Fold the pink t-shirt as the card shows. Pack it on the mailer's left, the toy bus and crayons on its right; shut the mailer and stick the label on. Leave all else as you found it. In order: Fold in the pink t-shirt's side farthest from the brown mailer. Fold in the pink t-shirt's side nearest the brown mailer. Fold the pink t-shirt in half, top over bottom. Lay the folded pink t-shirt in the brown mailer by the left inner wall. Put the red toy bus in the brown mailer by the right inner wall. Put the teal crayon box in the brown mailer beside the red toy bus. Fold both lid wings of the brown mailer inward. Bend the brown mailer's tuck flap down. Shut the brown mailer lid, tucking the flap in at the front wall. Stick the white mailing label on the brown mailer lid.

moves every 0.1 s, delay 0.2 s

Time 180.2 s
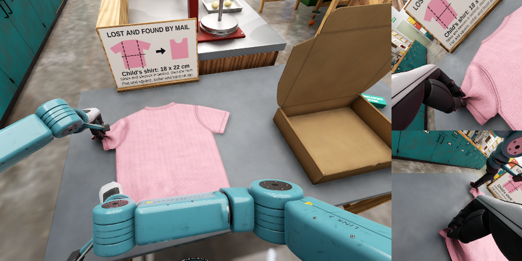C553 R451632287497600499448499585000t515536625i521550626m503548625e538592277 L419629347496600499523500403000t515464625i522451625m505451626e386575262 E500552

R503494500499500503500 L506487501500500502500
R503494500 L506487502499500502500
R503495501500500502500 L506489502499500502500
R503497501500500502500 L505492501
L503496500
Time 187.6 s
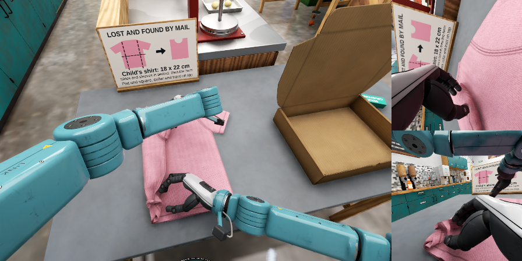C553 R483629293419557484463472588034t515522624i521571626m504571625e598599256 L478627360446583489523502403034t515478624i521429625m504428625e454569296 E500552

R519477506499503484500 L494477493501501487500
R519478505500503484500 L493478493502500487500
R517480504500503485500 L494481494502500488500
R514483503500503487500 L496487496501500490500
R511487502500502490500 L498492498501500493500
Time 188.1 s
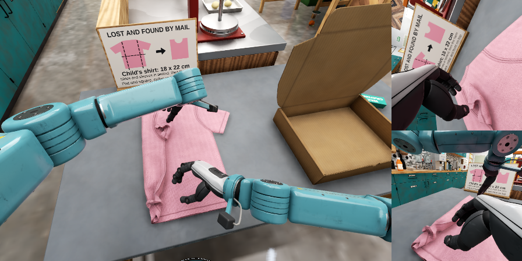C553 R492619296436576488461482590034t515522624i521571626m504571625e605587268 L477615357466594493520500402034t515478624i521429625m504428625e435566298 E500552

R506493501500501494500 L500497499500500496500
L500499500
hold
hold
L491502499501499498500t500495500i500505500m500504500
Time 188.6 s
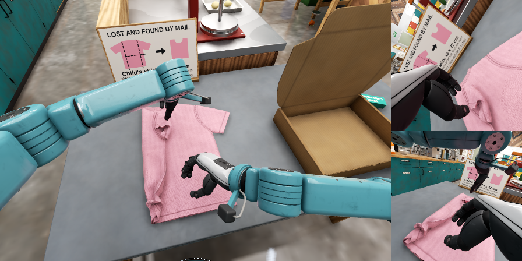C553 R498614297448585490462488592034t515522624i521571626m504571625e605582273 L476611356476597495519500402034t515478624i521429625m504428625e429567297 E500552

L481505497501499496500
L473509496501499494500m500504500
L472511496501499494500t501492498i500506498m500502499
L473514496502498493500t500499500i500501500m500501500
L477516496502498493500t500494499i500505499m500502500e472506485
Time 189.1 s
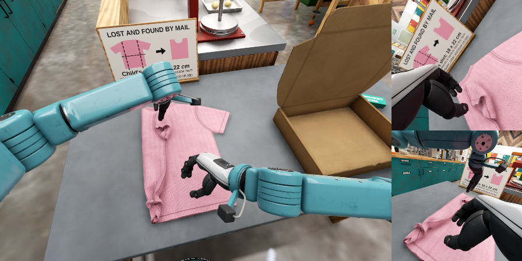C553 R497614297448585490462488592034t515522624i521571626m504571625e605582273 L470613355481598496520500402026t515473624i521433625m504432625e421569294 E500552

L481518497501499494500t501488497i500508498m500504499
L484519497501499494500t500503501i500498501m500500501
L488523497501499494500m500499501
L490524498501500495500t499509502
L493524499501500496500
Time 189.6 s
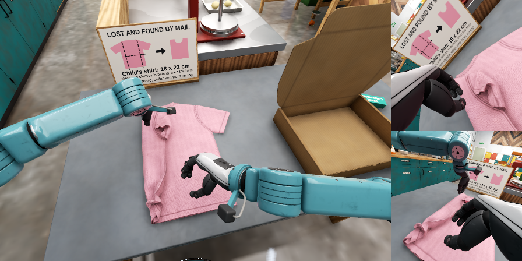C553 R497614297448585490462488592034t515522624i521571626m504571625e605582273 L459622353493600498523500403011t516464622i521440624m504436624e408573286 E500552

L497521500501500497500
L503513501500500498500
L509505503
L512501503
L513500504
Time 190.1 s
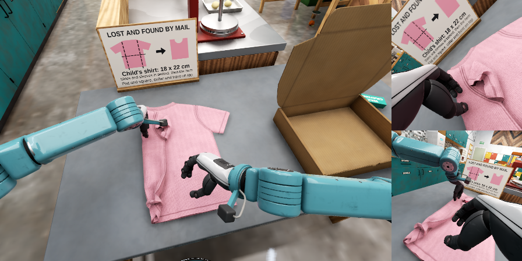C553 R498614297448585490462488592034t515522624i521571626m504571625e605582273 L456632353500600500523500403023t515473624i521434626m504434625e406577281 E500552

L513500504
L513501504
L513501503
L512500503e510498506
L512500504
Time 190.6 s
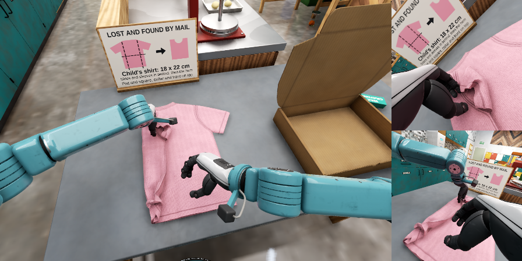C553 R497614297448585490462488592034t515522624i521571626m504571625e605582273 L463633355500600500523500403024t515473624i521434626m504434625e412578284 E500552

L512500504
L513501503
L513500504
L513500504
L512500504
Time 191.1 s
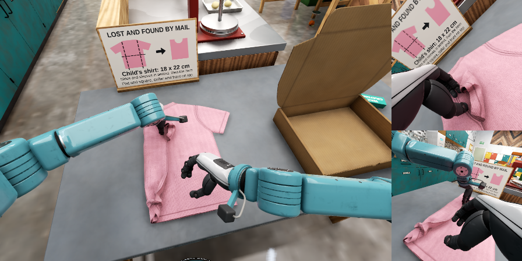C553 R497614297448585490462488592034t515522624i521571626m504571625e605582273 L469633357500600500523500403024t515473624i521434626m504434625e417578287 E500552

L512501504
L512501504
L513500503
L513500503
L512500504
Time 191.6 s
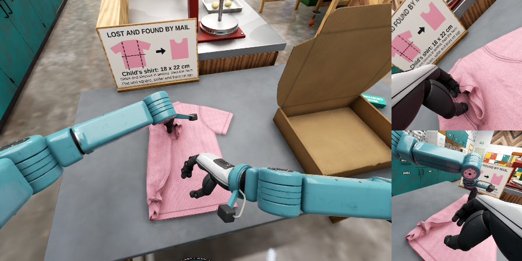C553 R497614297448585490462488592034t515522624i521571626m504571625e605582273 L476634359500600500523500403024t515473624i521434626m504434625e424578289 E500552

L513500504
L513500503
L513500503
L512500504
L512500504
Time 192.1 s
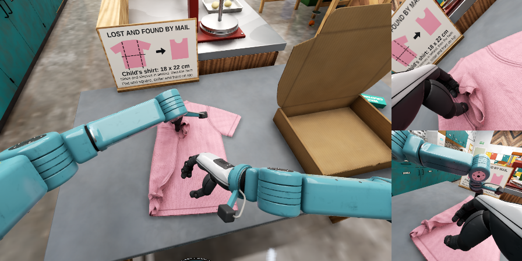C553 R497614297448585490462488592034t515522624i521571626m504571625e605582273 L483634361500600500523500403024t515473624i521434626m504434625e431578291 E500552

L513500504
L513500504
L513500504e513495504
L512500503e513494504
L512497504
